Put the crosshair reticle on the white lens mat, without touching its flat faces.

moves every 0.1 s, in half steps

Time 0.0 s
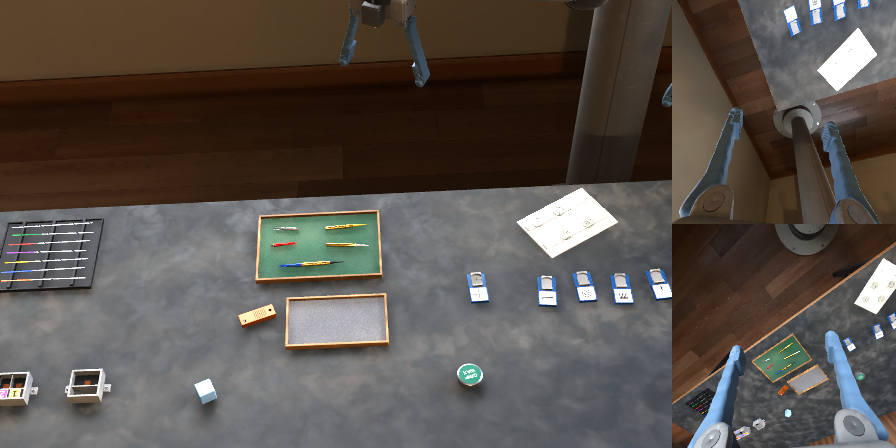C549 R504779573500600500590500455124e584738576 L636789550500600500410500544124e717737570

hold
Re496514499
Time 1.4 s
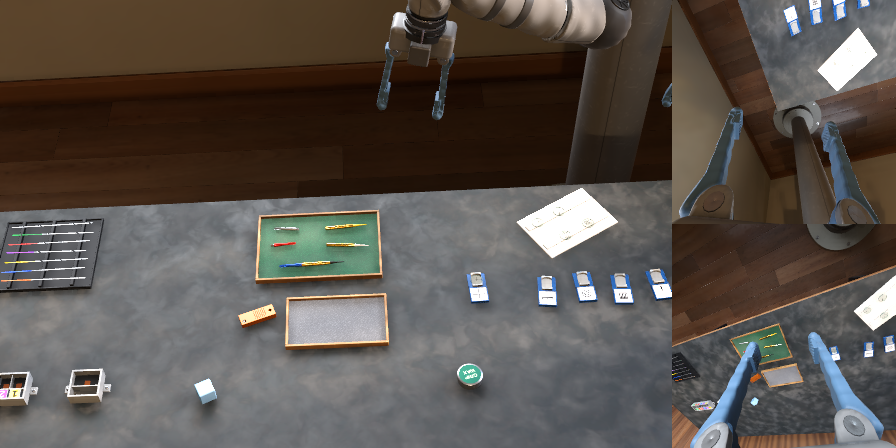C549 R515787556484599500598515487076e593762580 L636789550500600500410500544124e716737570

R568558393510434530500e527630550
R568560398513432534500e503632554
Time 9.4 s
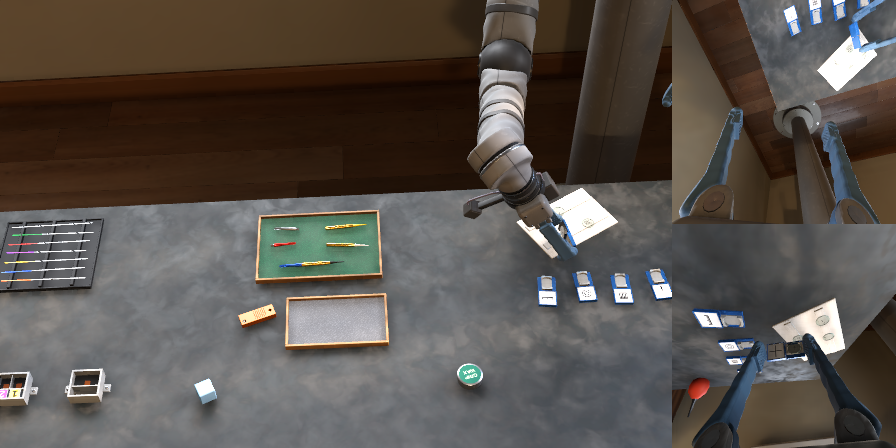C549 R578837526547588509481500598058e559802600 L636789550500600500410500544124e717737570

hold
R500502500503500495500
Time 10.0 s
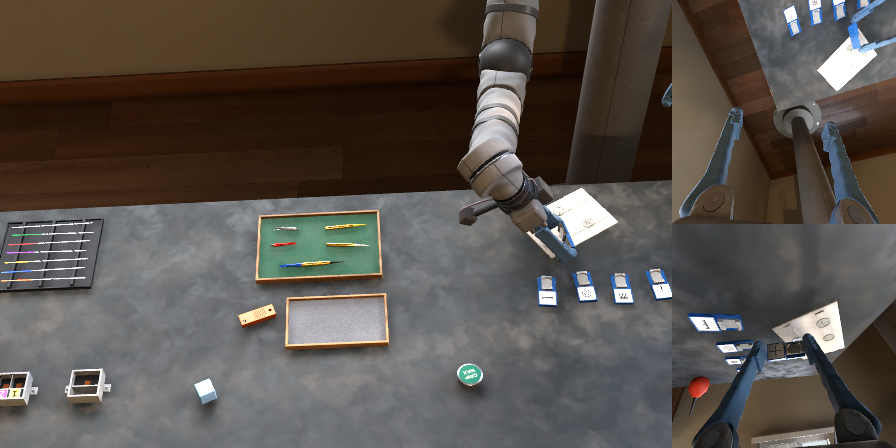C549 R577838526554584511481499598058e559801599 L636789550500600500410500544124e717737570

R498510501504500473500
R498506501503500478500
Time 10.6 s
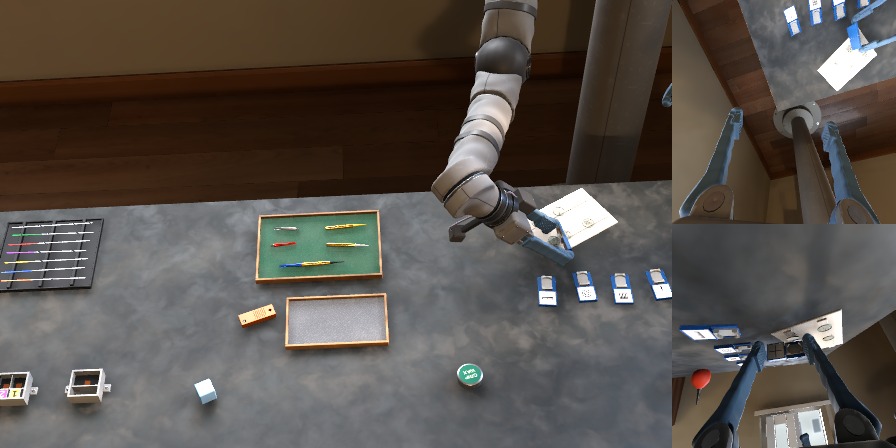C549 R577840526568572514480499598058e558798597 L636789550500600500410500544124e717737570

R500500500
R500500500499500498500
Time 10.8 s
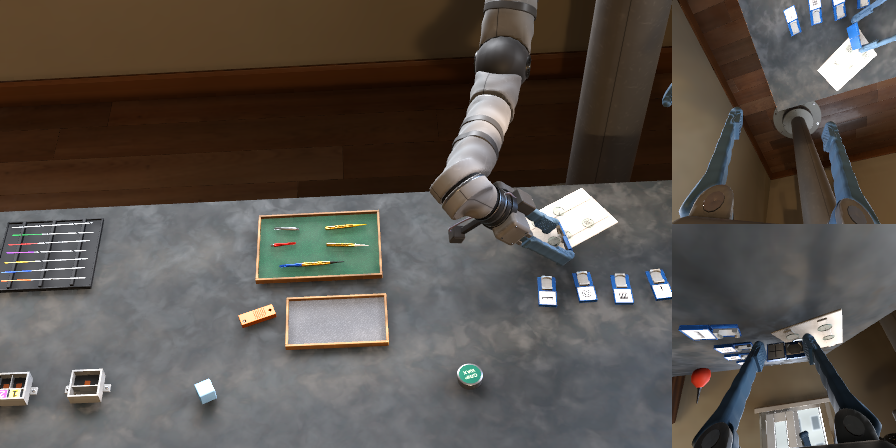C549 R577840526568572514480499598058e557798597 L636789550500600500410500544124e717737570

hold
hold
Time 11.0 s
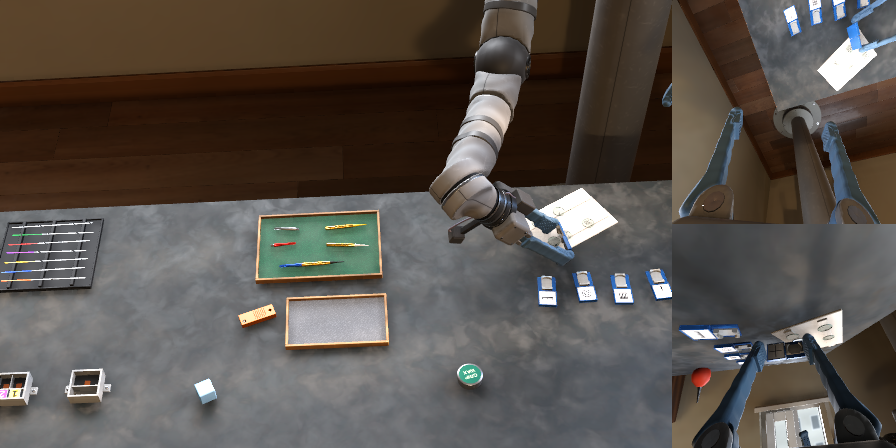C549 R577840526569571514480500598058e557798597 L636789550500600500410500544124e717737570

hold
R495486497499500504500
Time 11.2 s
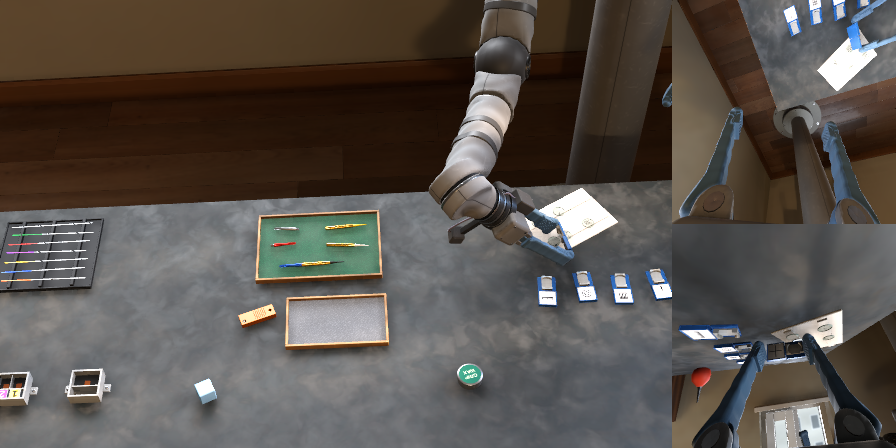C549 R577840526569571514480500598058e557798597 L636789550500600500410500544124e717737570

R490472495500500513500
R475460487498502532500
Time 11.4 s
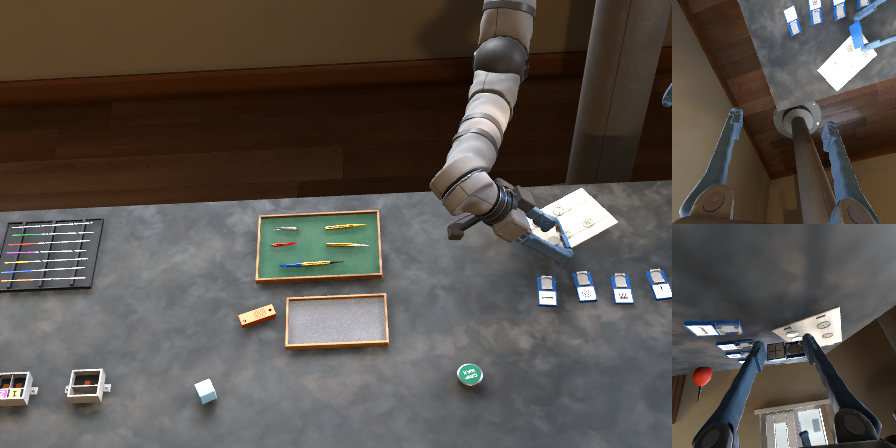C549 R576837526566574514481499598058e557798597 L636789550500600500410500544124e717737570

R462458481498502551500e477482493
R451466474495502569500e479476488
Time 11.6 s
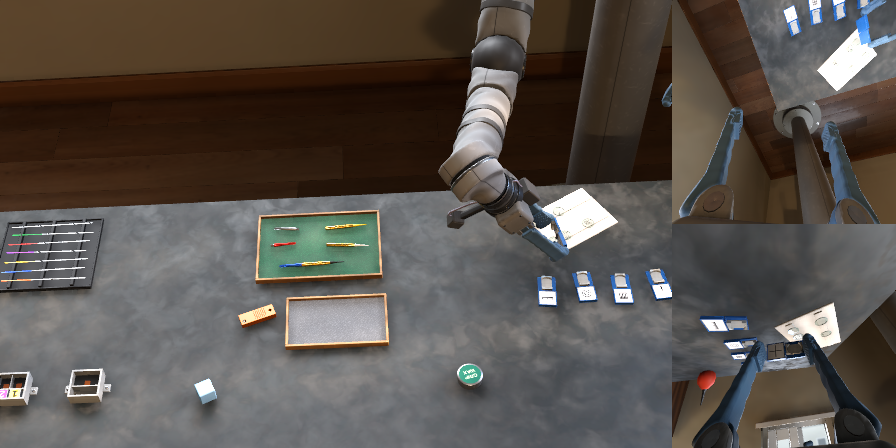C549 R573834524554583512482497598058e555797596 L636789550500600500410500544124e717737570

R444474470496502577500e484472484
R441482467493504580500e494474483
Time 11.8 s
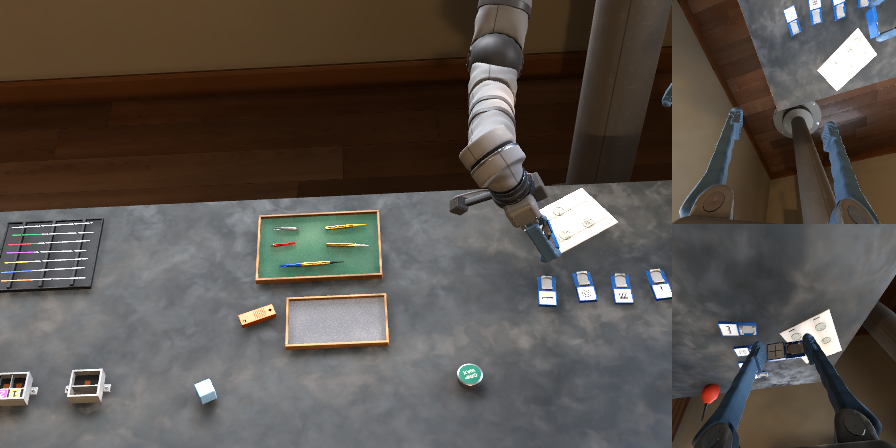C549 R568832522535593511483495598058e554795595 L636789550500600500410500544124e717737570

R439488467493504580500
R439492467491504583500
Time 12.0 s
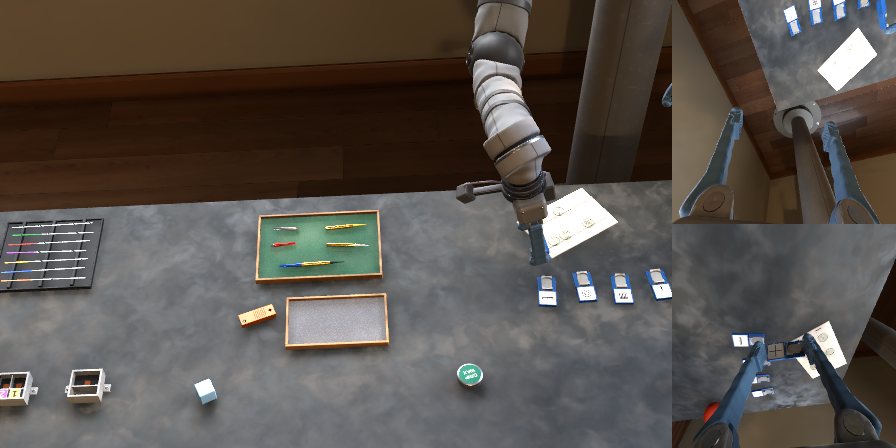C549 R563831519514599509486493599058e554793594 L636789550500600500410500544124e716737570

R439496467489504583500
R439500467489504583500
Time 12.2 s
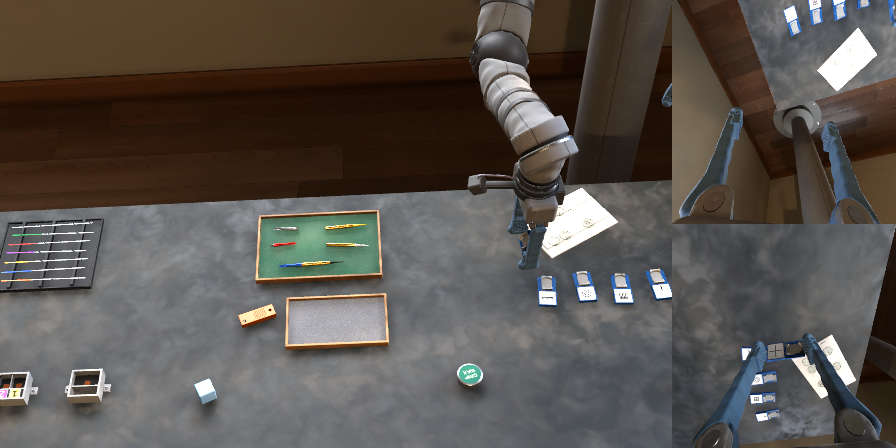C549 R559831517491599506488493599058e555791592 L636789550500600500410500544124e716737570

R438502466489504583500
R439506467488504584500e544502492
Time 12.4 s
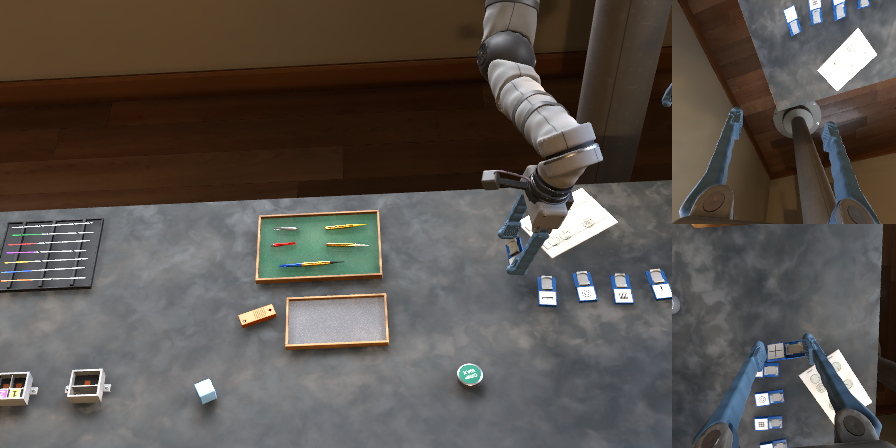C549 R554832514469595504491493599058e558791591 L636789550500600500410500544124e716737570

R441510467487502582500
R441516469487502582500
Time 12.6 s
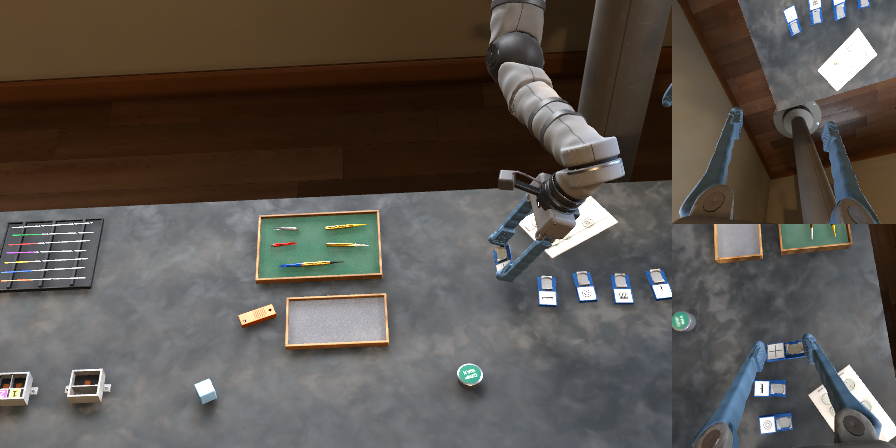C549 R549832512449586501494495600058e562791591 L636789550500600500410500544124e716737570

R446522469488500578500
R453532473487500570500
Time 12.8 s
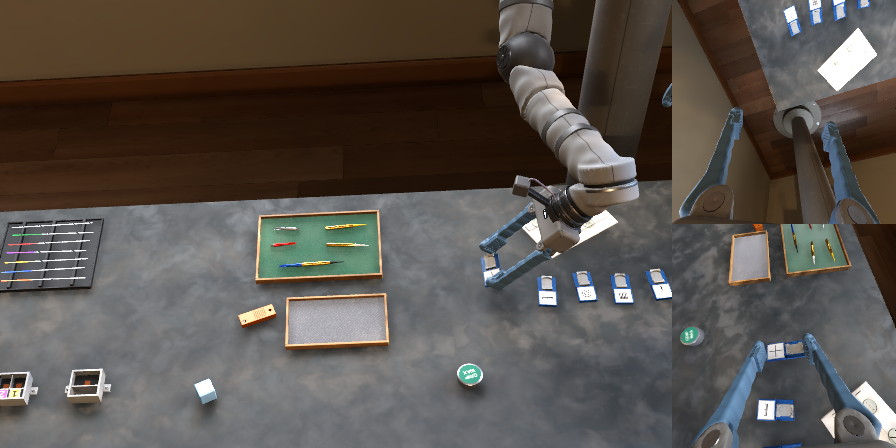C549 R544834509432573499495496600058e567791590 L636789550500600500410500544124e716737570

R463538478489498556500
R476540485492498539500
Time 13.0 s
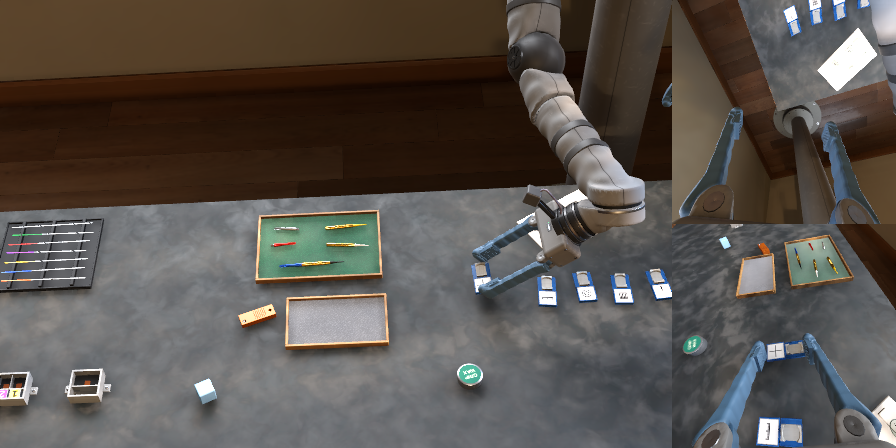C549 R541837507421561497496499600058e571791590 L636789550500600500410500544124e716737570

R487536492
R494528496
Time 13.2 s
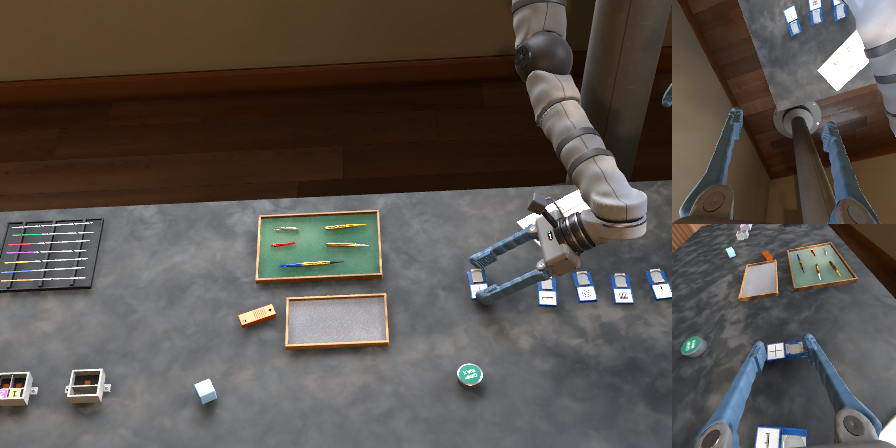C549 R540840507418557496495500600058e574791590 L636789550500600500410500544124e716737570

R497520499499500503500
hold
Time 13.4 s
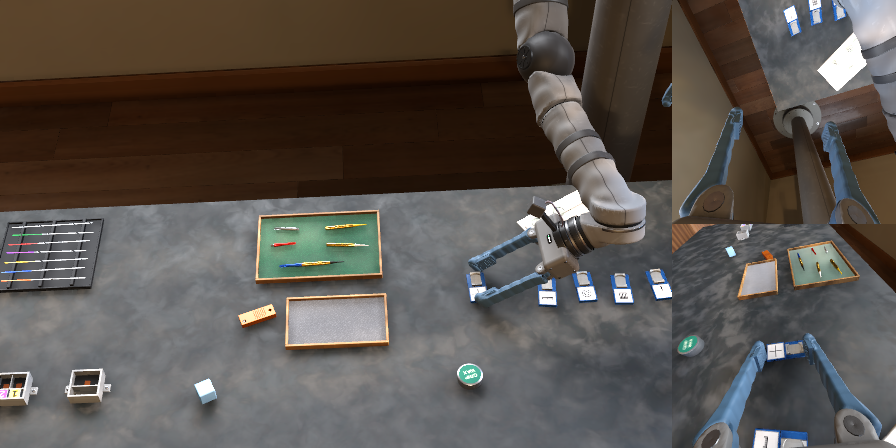C549 R540841507417556496495500600058e575790589 L636789550500600500410500544124e716737570

hold
hold
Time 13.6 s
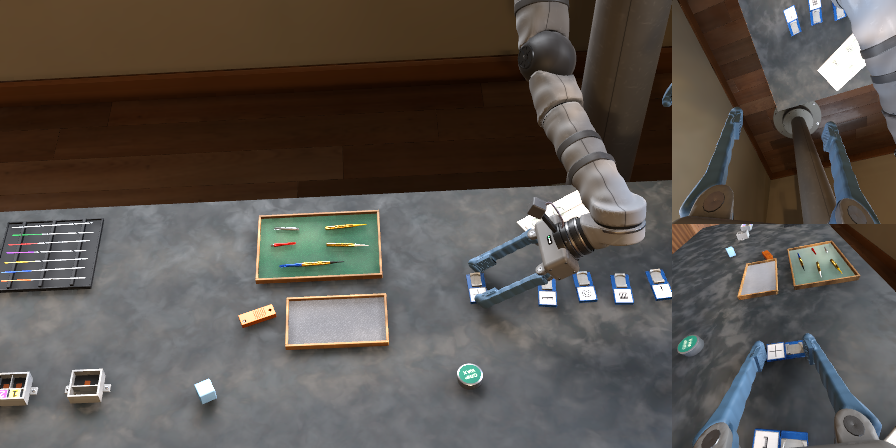C549 R540841507417556496495500600058e576790589 L636789550500600500410500544124e717737570

hold
hold
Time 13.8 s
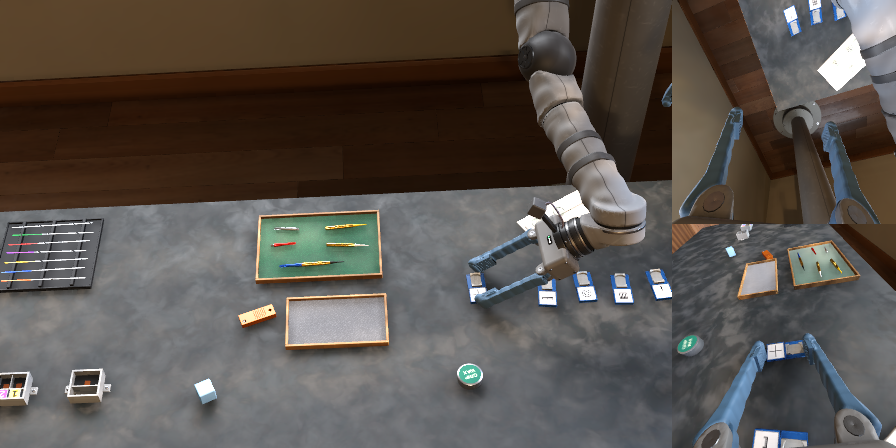C549 R540841507417556496495500600058e576790589 L636789550500600500410500544124e717737570

hold
R500502500500500500517
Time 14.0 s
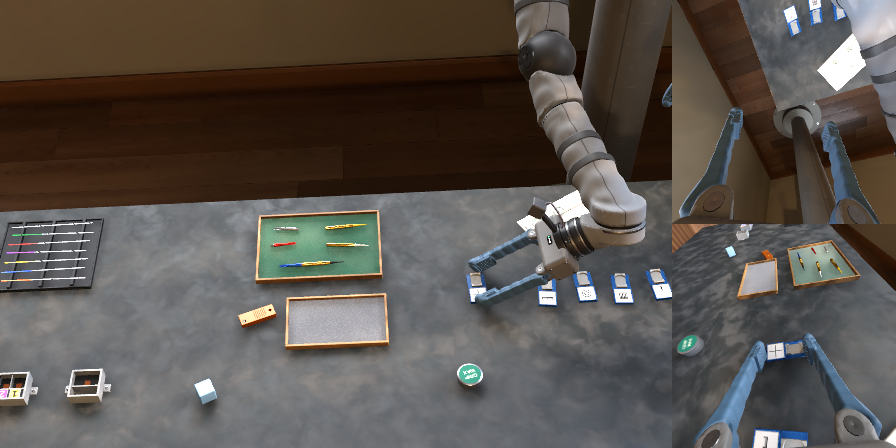C549 R540842507417556496495500600058e576790589 L636789550500600500410500544124e717737570

hold
hold
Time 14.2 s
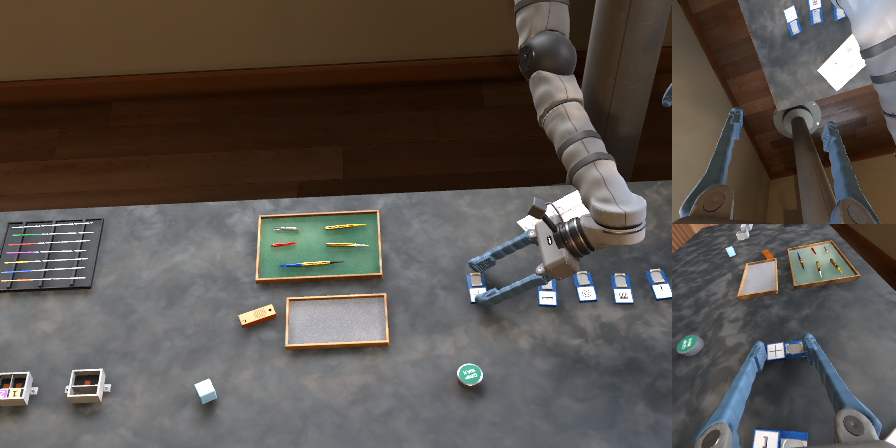C549 R540842507417556496495500600059e576790589 L637789550500600500410500544124e717737570

hold
hold
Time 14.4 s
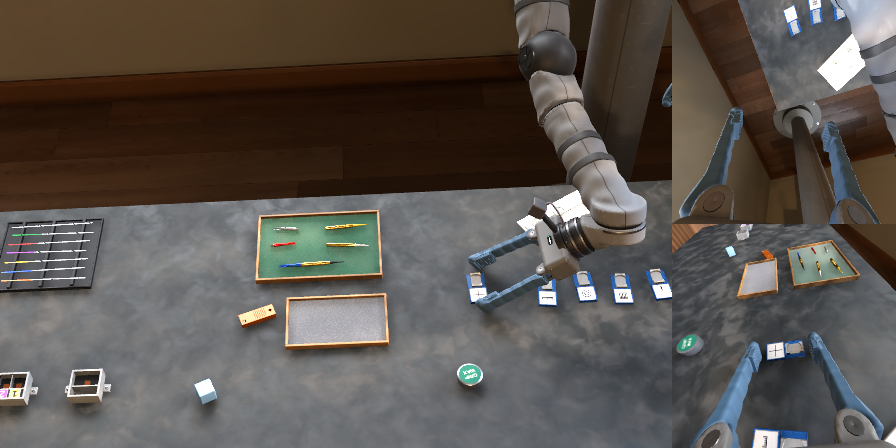C549 R540842507417556496495500600075e576790589 L637789550500600500410500544124e717737570

hold
R500494500
R500484500
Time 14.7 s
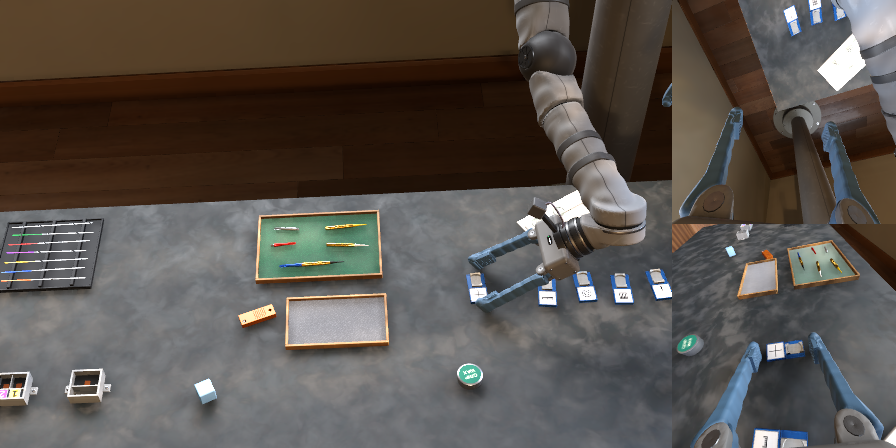C549 R540841507417556496495500600075e576790589 L636789550500600500410500544124e717737570

R506460500
R517430501e479496499
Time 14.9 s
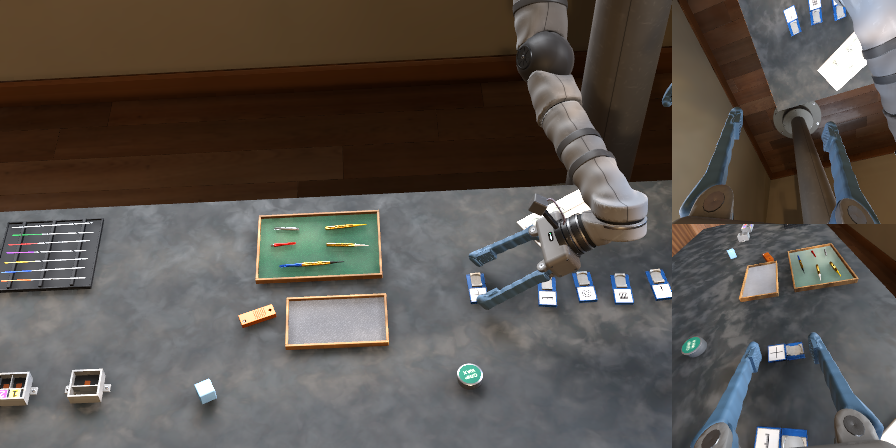C549 R541838507417556496495500600075e575791590 L636789550500600500410500544124e717737570

R525404500e475488494
R530384501
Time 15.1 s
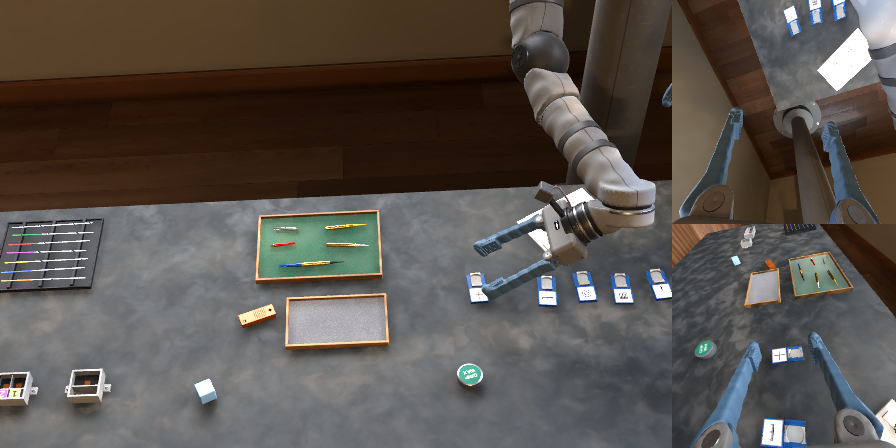C549 R543830507417556496495500600075e573790589 L636789550500600500410500544124e717737570

R528388501
R524406503
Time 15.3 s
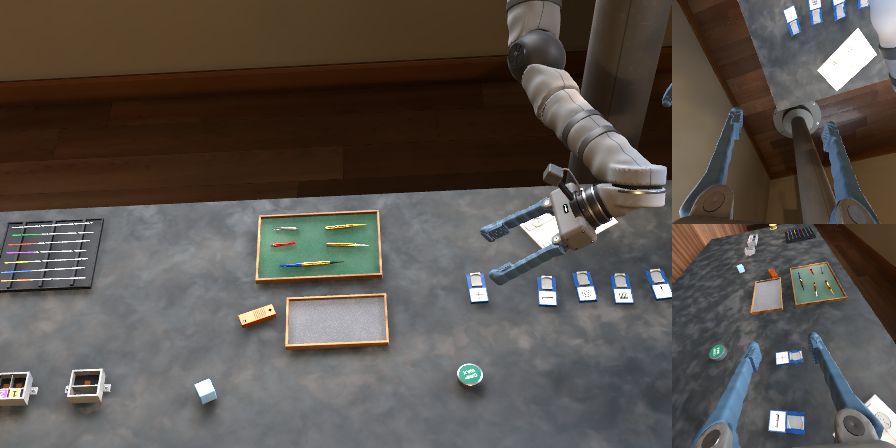C549 R545821507417556495495500600075e571789588 L636789550500600500410500544124e717737570

R516438503
R509464501
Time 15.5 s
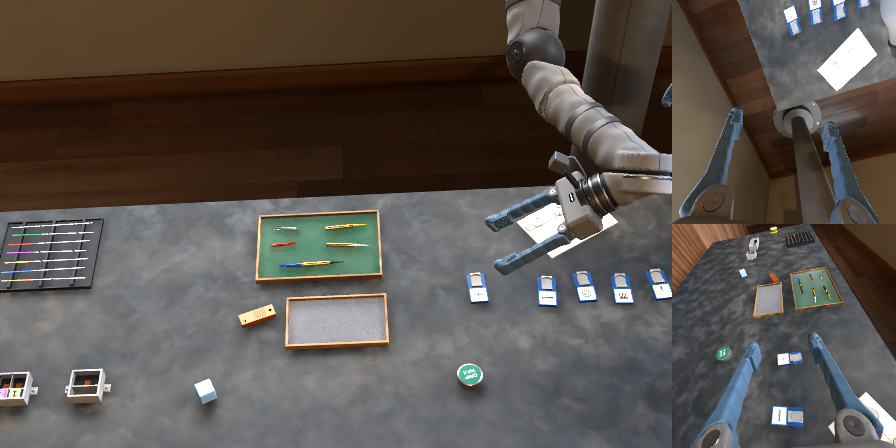C549 R546816507417556495495500600075e570787588 L636789550500600500410500544124e717737570

hold
hold
